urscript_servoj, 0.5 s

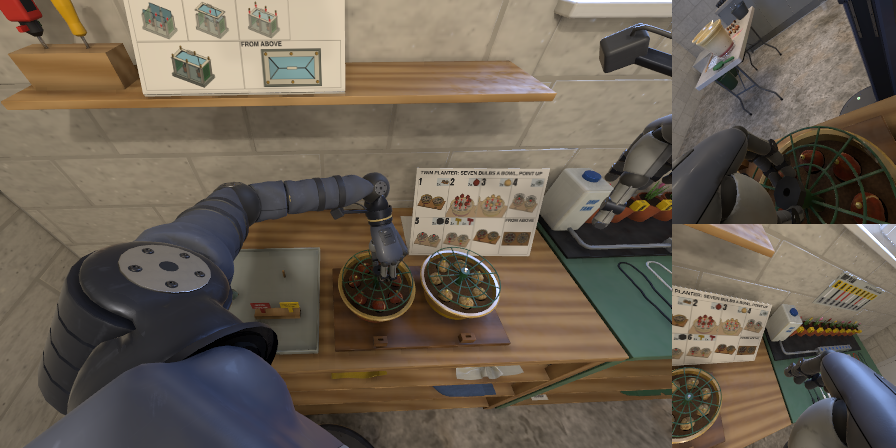R joints 98 20 -70 97 -116 102 -111, 553 -27 539, 0 0 -100, 100 0 0, 96, tips 15 -12 123, 21 106 124, 4 106 125, -13 107 122, -28 104 102. L joints 48 48 -60 82 101 -82 -92, 472 239 169, 0 0 -100, 43 90 0, 25, tips 15 -26 124, 23 -66 125, 5 -65 125, -10 -43 56, -22 -42 51. Torso joints 924. Base. Head 43 47. Camera 108 55 775, 49 46 -74, 68 -73 0
servoj([1.7109, 0.3532, -1.2149, 1.6971, -2.0279, 1.7763, -1.9316]) # right
rq_move(0) # right
set_thumb([0.015, -0.012, 0.123]) # right
set_index([0.021, 0.106, 0.124]) # right
set_middle([0.004, 0.106, 0.125]) # right
set_ring([-0.013, 0.107, 0.122]) # right
set_little([-0.028, 0.104, 0.102]) # right
servoj([0.8359, 0.8290, -1.0527, 1.4232, 1.7601, -1.4328, -1.6066]) # left
rq_move(189) # left
set_thumb([0.015, -0.026, 0.124]) # left
set_index([0.023, -0.066, 0.125]) # left
set_middle([0.005, -0.065, 0.125]) # left
set_ring([-0.010, -0.043, 0.056]) # left
set_little([-0.022, -0.042, 0.051]) # left
set_torso([0.924])
set_base([0.000, 0.000, 0.0000])
set_head([0.7529, 0.8255])

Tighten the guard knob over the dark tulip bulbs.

servoj([0.8355, 0.8311, -1.0525, 1.4284, 1.7596, -1.4319, -1.6027]) # left
rq_move(181) # left
set_thumb([0.015, -0.024, 0.124]) # left
set_index([0.024, -0.069, 0.125]) # left
set_middle([0.005, -0.067, 0.125]) # left
set_ring([-0.010, -0.044, 0.055]) # left
set_little([-0.021, -0.041, 0.051]) # left
set_base([0.000, 0.000, 0.0003])
